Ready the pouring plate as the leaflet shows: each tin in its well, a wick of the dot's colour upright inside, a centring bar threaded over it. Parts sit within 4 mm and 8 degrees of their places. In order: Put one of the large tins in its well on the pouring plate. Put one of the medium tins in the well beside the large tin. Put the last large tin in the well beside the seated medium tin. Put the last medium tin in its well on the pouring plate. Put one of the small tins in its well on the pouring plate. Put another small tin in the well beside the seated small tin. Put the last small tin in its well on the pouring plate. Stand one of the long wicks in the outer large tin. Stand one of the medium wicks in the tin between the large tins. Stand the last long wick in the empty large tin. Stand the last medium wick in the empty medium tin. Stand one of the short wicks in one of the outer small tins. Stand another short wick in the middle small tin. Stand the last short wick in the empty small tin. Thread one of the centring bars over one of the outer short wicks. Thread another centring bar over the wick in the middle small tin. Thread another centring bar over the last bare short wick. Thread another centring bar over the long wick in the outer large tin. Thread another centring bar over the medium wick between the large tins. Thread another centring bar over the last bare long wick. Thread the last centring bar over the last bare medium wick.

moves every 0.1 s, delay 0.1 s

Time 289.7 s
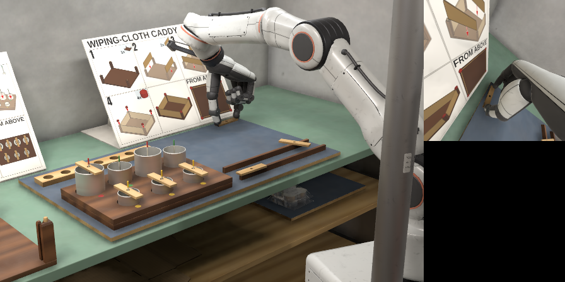C520 R512645704500600500570500572034t521528676i522604677m509561601r486557590l470557581e557572596

Rr500500496l500501497
Rm500500496r500501496l500501497
R501498499m500501496r499501496l500501497
R501494499l500501497
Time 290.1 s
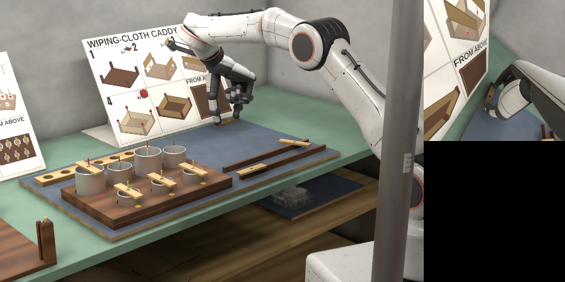C520 R512645704500600500569500572033t521528676i521604678m509561596r486557585l470558577e557572596

R500486496m500501497r499502498
R496479490
R491478481500498500500
R487481472500495500500
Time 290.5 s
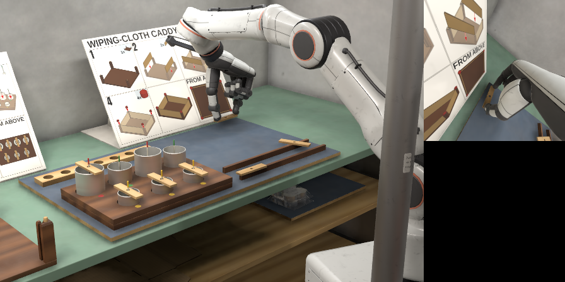C520 R511640702500600500570500572034t521529676i521604678m509562592r486559582l469559574e558571595

R486486469500491500500
R487490471500485500500
R486491469499482500500
R482490461499481501500
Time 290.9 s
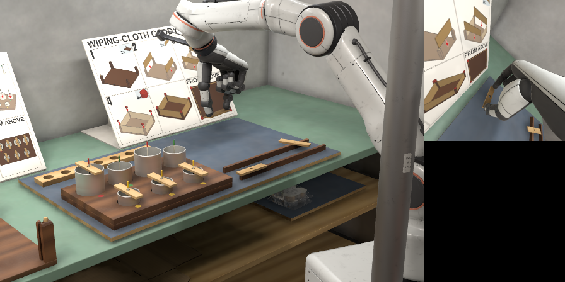C520 R504634690500600501559499581034t521529676i521604678m509562592r485559582l469559574e560561585

R478489455500482501500
R477488452500482500500
R477489452499483500500
R478489452499483501500
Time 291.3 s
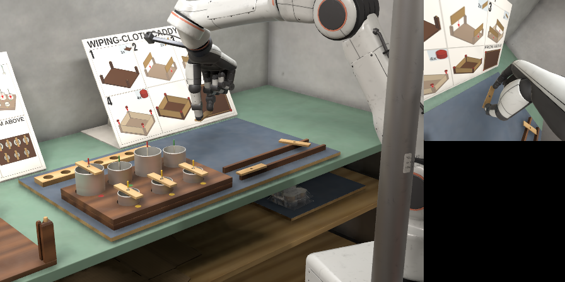C520 R495630672500600501534499594034t521529676i521604678m509562592r485559582l469559574e566551572

R477489452499482501500
R477489453499482501500
R476489451499482500500
R478488452499483500500
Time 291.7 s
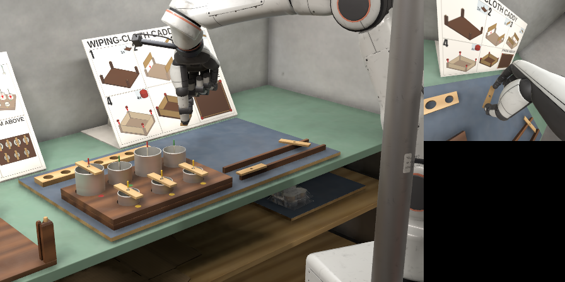C520 R484626651500600501507499600034t521529676i521604678m509562592r485559582l469559574e572545561

R477488452499482501500
R477489452499482501500
R476489452499482501500
R476489452499482501500
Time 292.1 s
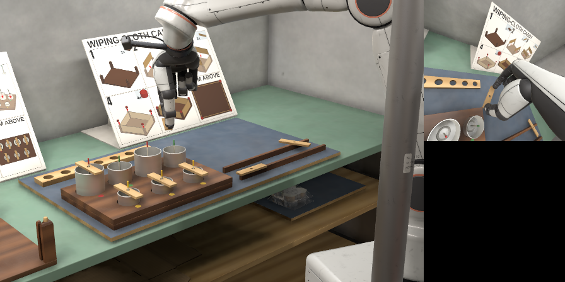C520 R473621630501600501480499598034t521529676i521604678m509562592r485559582l469559574e577542553

R478489454499482501500
R478489455498482501500
R481491461498482500500
R485493469499481501500
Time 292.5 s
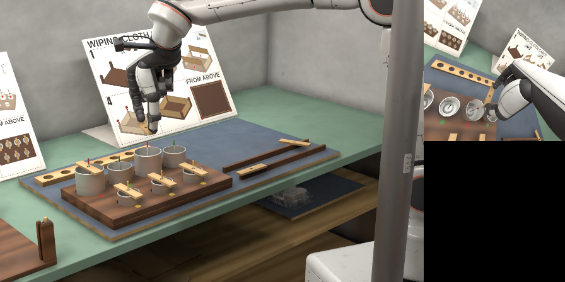C520 R463617609500600501455499589034t521529676i521604678m509562592r485559582l469559574e580541549

R487496473499484501500
R486498471499490501500
R485502472499495501500
R490507479499498501500
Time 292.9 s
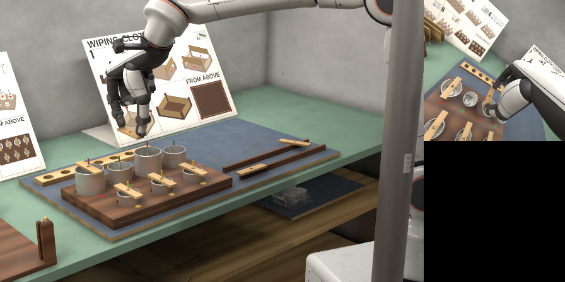C520 R456615596500600501436499576034t521529676i521604678m509562592r485559582l469559574e581541547

R495508489
R498507495
hold
R501501501
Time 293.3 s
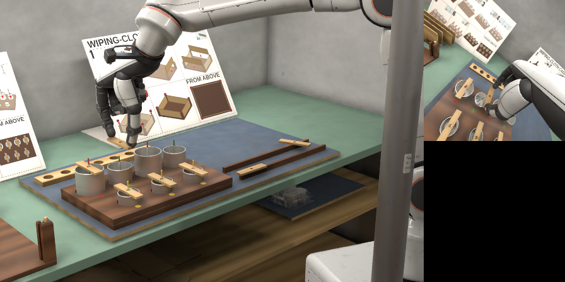C520 R452618590500600501434499575034t521529676i521604678m509562592r485559582l469559574e579541546

R502499501
hold
hold
R499503499
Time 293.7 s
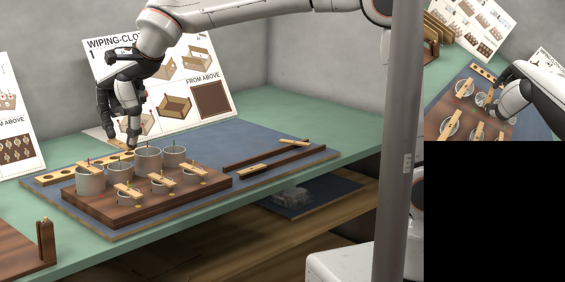C520 R452619590500600500434500575034t521529676i521604678m509562592r485559582l469559574e579541546

R498506497
R498508497
R499509498
R500511498
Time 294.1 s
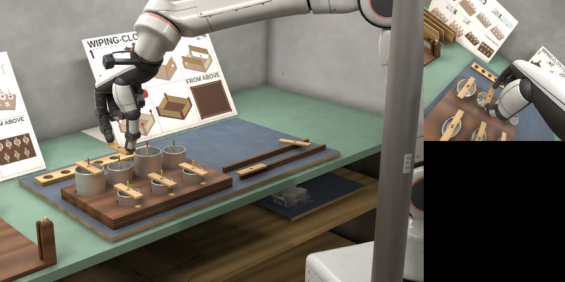C520 R451621589500600500434500575034t521529676i521604678m509562592r485559582l469559574e578541546

R501512499
R501513500
R501512500
R501508499
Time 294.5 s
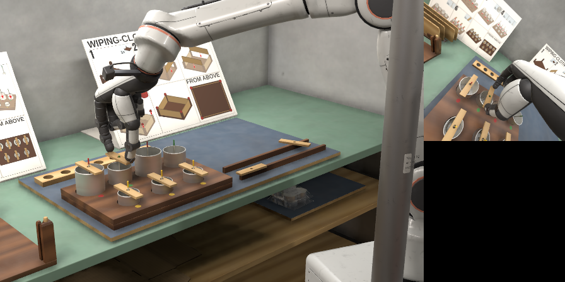C520 R451627589500600500434500575034t521529676i521604678m509562592r485559582l469559574e576542546

R501505499
hold
hold
hold
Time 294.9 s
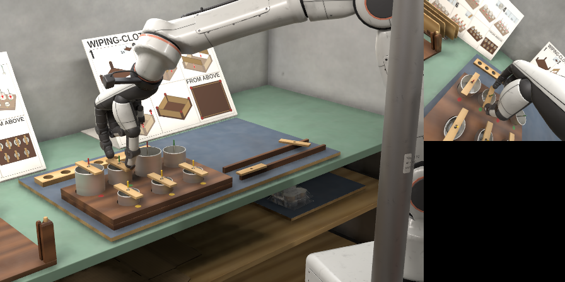C520 R451630588500600500434500575034t521529676i521604678m509562592r485559582l469559574e576542547

R501499500t501503500i501497500m500501501l501499501
R501500500t500497500i500502500m500500506r500499503l501498503
Rt500492500i500508500m500500509r500499505l502496506
Rt500490500i500510500m500500509r501497506l501498508
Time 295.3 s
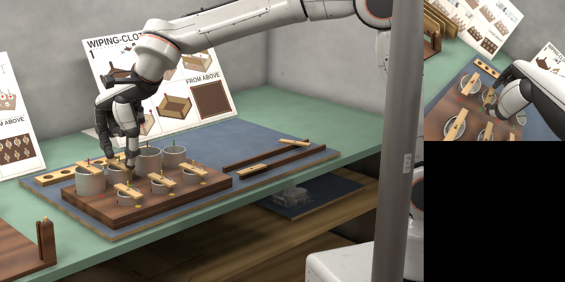C520 R451630588500600500434500575035t521528676i522605678m509562595r486559584l470557576e576542547

Rt500491500i500509500m500500508r501497505l500499506
Rt500496500i500504500r500498504l500500504
Ri500501500r500500503l500500502
Rl500500502
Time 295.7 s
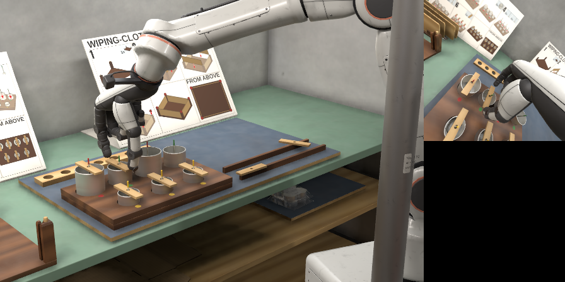C520 R451630588500600500434500575049t521518676i521615678m509562605r486556591l470555583e576542547

Rr500501502l500500501
R501498500
R501491500r499501502
R504484502
R518482511
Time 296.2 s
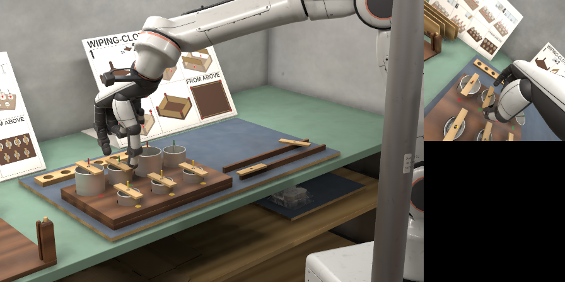C520 R451628588499600500434499575049t521518676i521615678m509562605r486557593l470555585e576542547

R533485520
R543491526500496500500
R547497528500493500500
R548502529500493499500
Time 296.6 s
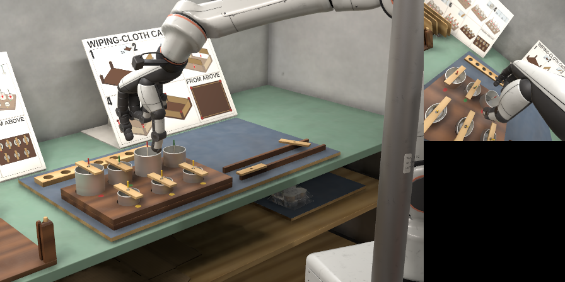C520 R466623597499600500431499573049t521518676i521615678m509562605r486557594l470555585e587539546

R547503529500494499500
R548504529500495499500
R548504529500495500500
R548504529500495500500
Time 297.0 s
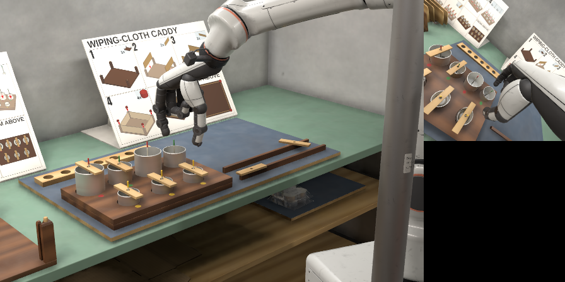C520 R486625609499600500425499566049t521518676i521615678m509562605r486557594l470555585e601538542

R547503529500495499500
R547503528500495499500
R547504528500495499500
R548504529501495499500
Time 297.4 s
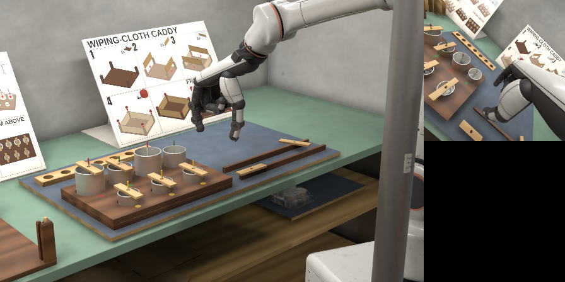C520 R506626622499600500420499560049t521518676i521615678m509562605r486557594l470555585e607538536

R547504529501495498500
R547504529500495498500
R546505529500495499500
R546505529500494499500
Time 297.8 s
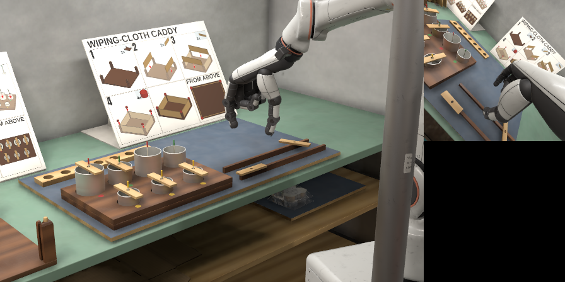C520 R527628634499600500415499553049t521518676i521615678m509562605r486557594l470555585e606538533

R547506528500493498500
R545509527500494498500
R540512524500496498500
R528514517
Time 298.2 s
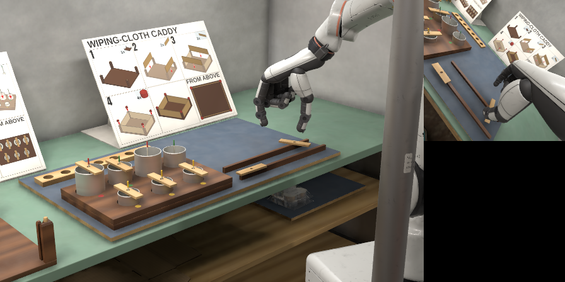C520 R546631646499600501411499546049t521518676i521615678m509562605r486557594l470555585e602538538

R517514510
R507511504
R502506501500500499500
hold
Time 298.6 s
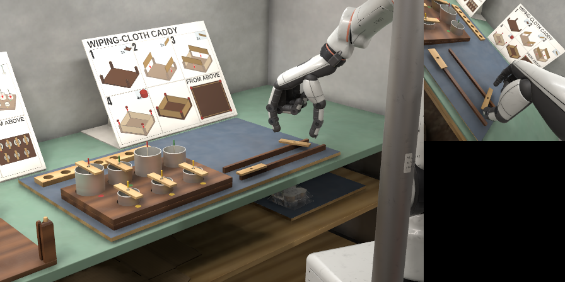C520 R553636650500600500411500545049t521518676i521615678m509562605r486557594l470555585e601538544

hold
hold
R501504500500499500500
R501509500
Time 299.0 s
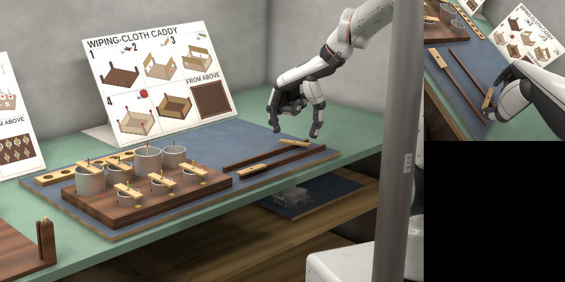C520 R553637650500600500410500545049t521518676i521615678m509562605r486557594l470555585e601538544

R501511500
R501509500
R500505500
R500502499
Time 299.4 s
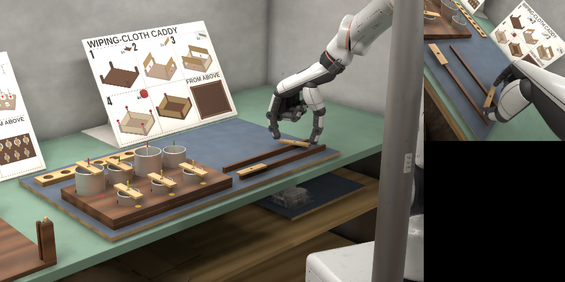C520 R553641650500600500410500544049t521518676i521615678m509562605r486557594l470555585e601538546

hold
Rt500503500i500497500
Rt500505500i500495500
Rt500505500i500495500
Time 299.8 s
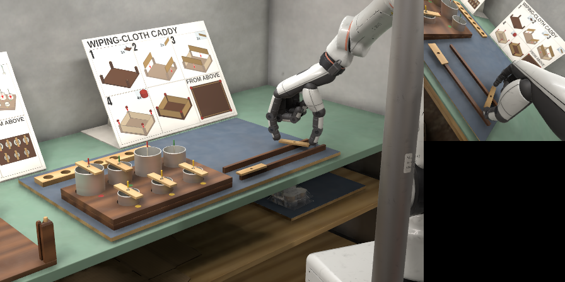C520 R553641650500600500410500544047t521519676i521613678m509562605r486557594l470555585e601538546

Rt500504500i500495500
Rt500504500i500501500
Rt500504500
Rt500504500
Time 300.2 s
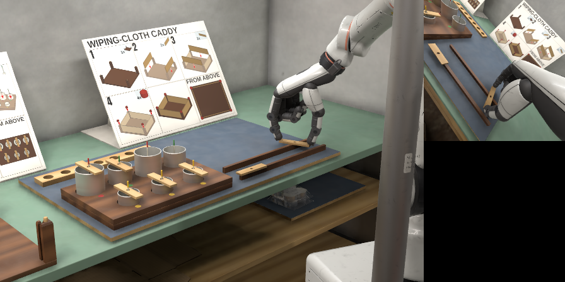C520 R553641650500600500410500544041t521524676i521610678m509562605r486557594l470555585e601538546

Rt500504500
Rt500504500
Rt500504500
Rt501500500i500499500
Rt500503500i500495500m500500499r500500498l501500499
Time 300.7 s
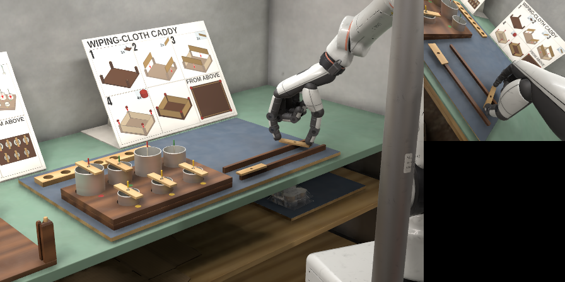C520 R553641650500600500410500544038t521529677i521612678m509562605r486557594l470555585e601538546

Rt500505499i500492499m500499495r500500496l501501496
Ri500494499r500500496
Rt501507499i501494500m500500495r500500496l501501496
Rm500500495r500500496l501501496
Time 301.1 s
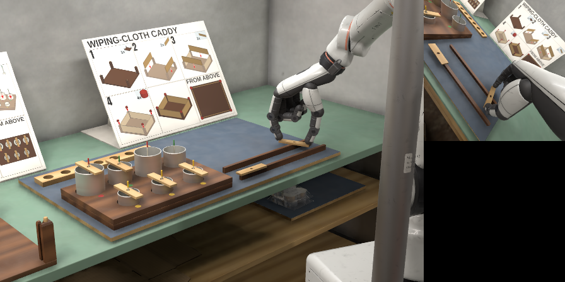C520 R553641650500600500410500544033t521530676i521607677m509561601r486557590l470556582e601538546

Rr500501496
R500500500m500500496r500501496l500501497
R500497500m500500496r500501496l500501497
R500492499m500501496l500501497
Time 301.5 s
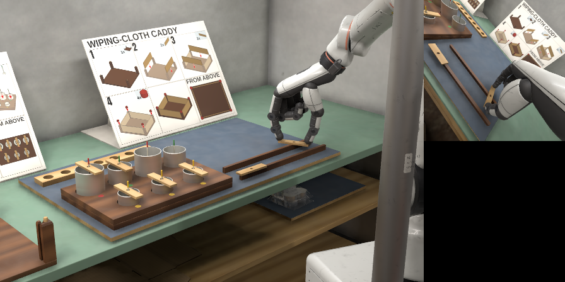C520 R553641650500600500410500544032t522531676i522607678m509562596r486558586l470557577e601538546

R496485497r500501497
R490480494
R479478487500501500500m500501499r500502499
R467479480500503500500
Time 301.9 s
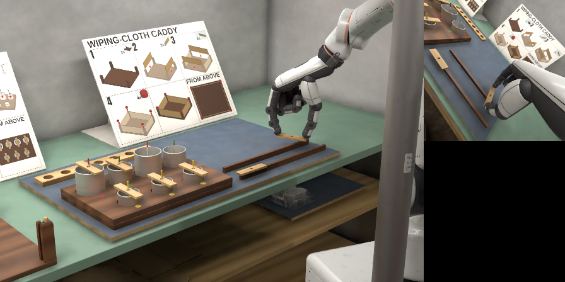C520 R551636649500600500410500544032t522532676i522607678m509563592r486559582l469558575e601538543

R461483477500505500500
R459485475500507500500
R458486474500507501500
R458487474500506501500
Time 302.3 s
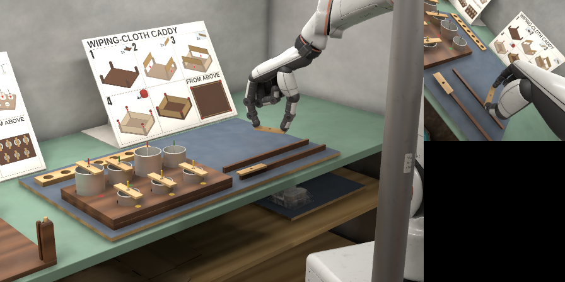C520 R535628640501600500414501551033t522532676i522607678m509563591r486560582l469558574e604538535

R457487475500506501500
R458487475500506501500
R458487475500505501500
R458488475500505502500
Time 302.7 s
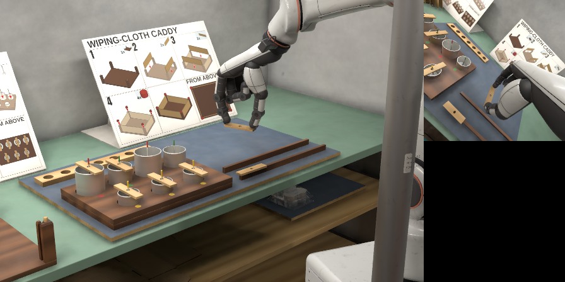C520 R516623629501600500419501559033t522532676i522607678m509563591r486560582l469558574e607538534

R459488475500506502500
R459488475500506501500
R458488475500505501500
R458488475500505501500
